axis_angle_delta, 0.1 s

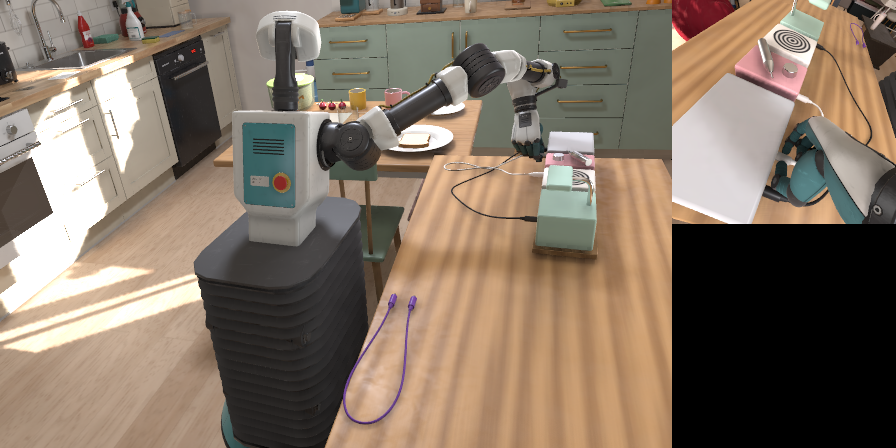R 457 -590 828, 19 -29 -94, -98 4 -21, 4, tips 19 32 106, 19 59 108, 7 45 63, -10 43 56, -22 41 51. Base. Camera -1097 -634 1468, 80 36 -47, 35 -93 -10

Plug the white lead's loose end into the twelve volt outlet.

position: 0.0 0.1 0.7; rotation: -0.99 -0.10 0.08 0.1; gripper: 1.2; thumb: -0.1 -0.4 0.0; index: -0.2 0.7 -0.1; middle: 0.0 -0.1 0.6; ring: 0.0 -0.2 0.5; little: 0.0 -0.2 0.5
base: 0.0 0.0 0.0
